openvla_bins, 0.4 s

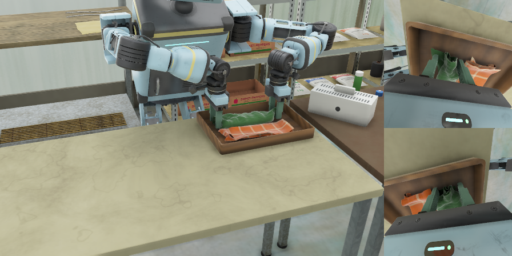R 87 -25 1540, 0 87 49, -32 -47 82, 46. L 319 -60 1601, 0 87 49, 31 46 -83, 46. Base. Camera 757, 0 -87 -49

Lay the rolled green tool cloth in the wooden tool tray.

125 100 113 128 128 128 107 131 98 114 128 128 128 108 128 128 128
